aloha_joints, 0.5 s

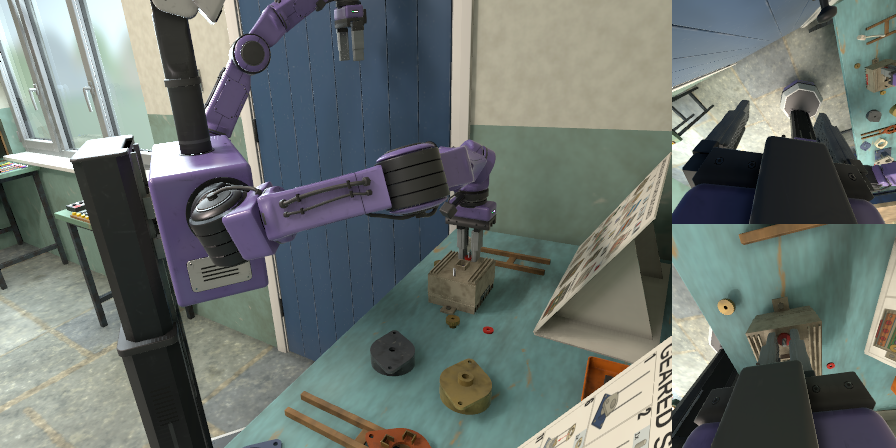R joints 108 31 65 81 -45 -93 38, 577 -164 83, 0 0 -100, 57 -82 0, 19. L joints 153 6 1 35 67 -163 69, 508 300 503, 0 0 -100, 0 -100 0, 94. Torso joints 671. Base. Camera 25 -925 543, 29 88 -37, 94 -34 -8
[2.670, 0.100, 0.024, 0.610, 1.163, -2.842, 1.200, 1.00, 1.877, 0.549, 1.142, 1.416, -0.783, -1.621, 0.656, 0.20, 0.671, 0.000, 0.000, 0.000]

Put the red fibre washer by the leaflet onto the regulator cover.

[2.670, 0.100, 0.024, 0.610, 1.164, -2.842, 1.200, 1.00, 1.878, 0.549, 1.142, 1.416, -0.783, -1.620, 0.656, 0.31, 0.670, 0.000, 0.000, 0.000]
